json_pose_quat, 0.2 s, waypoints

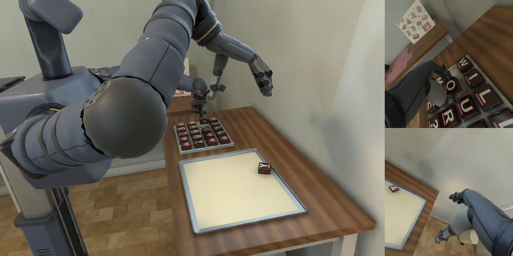R 489 -141 408, 0 0 -100, 100 0 0, 96, tips 15 -12 123, 21 106 124, 4 106 125, -13 107 122, -28 104 102. L 446 552 67, 0 -1 -100, 6 -100 1, 37, tips 15 -20 124, 24 -72 125, 7 -73 125, -10 -41 61, -22 -40 55. Camera 374 -742 601, 1 91 -41, 99 -5 -10
{"right": {"position": [0.489, -0.141, 0.408], "rotation": [0.000, -0.707, -0.707, 0.000], "gripper": 0.096, "thumb": [0.015, -0.012, 0.123], "index": [0.021, 0.106, 0.124], "middle": [0.004, 0.106, 0.125], "ring": [-0.013, 0.107, 0.122], "little": [-0.028, 0.104, 0.102]}, "left": {"position": [0.446, 0.552, 0.067], "rotation": [0.005, 1.000, 0.031, -0.001], "gripper": 0.037, "thumb": [0.015, -0.020, 0.124], "index": [0.024, -0.072, 0.125], "middle": [0.007, -0.073, 0.125], "ring": [-0.010, -0.041, 0.061], "little": [-0.022, -0.040, 0.055]}}

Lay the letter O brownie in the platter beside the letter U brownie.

{"left": {"position": [0.446, 0.557, 0.067], "rotation": [0.000, 0.999, 0.049, -0.001], "gripper": 0.023, "thumb": [0.015, -0.023, 0.124], "index": [0.023, -0.071, 0.124], "middle": [0.006, -0.071, 0.124], "little": [-0.021, -0.040, 0.055]}}
